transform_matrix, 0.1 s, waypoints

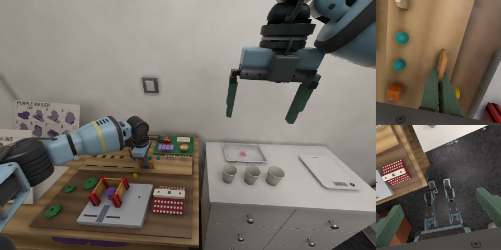R 426 -73 441, 0 0 -100, 0 -100 0, 110. L 552 314 64, 0 0 -100, -99 -15 0, 4. Base. Camera 141 19 580, 82 18 -54, 21 -98 0
right matrix: 1.000 -0.002 0.001 0.426 -0.002 -1.000 0.001 -0.073 0.001 -0.001 -1.000 0.441; gripper: 0.110
left matrix: 0.145 -0.989 0.005 0.552 -0.989 -0.145 0.004 0.314 -0.003 -0.005 -1.000 0.064; gripper: 0.004
base: 0.000 0.000 0.000

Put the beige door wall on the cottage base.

left matrix: 0.150 -0.989 0.002 0.533 -0.989 -0.150 0.003 0.320 -0.003 -0.002 -1.000 0.126; gripper: 0.000
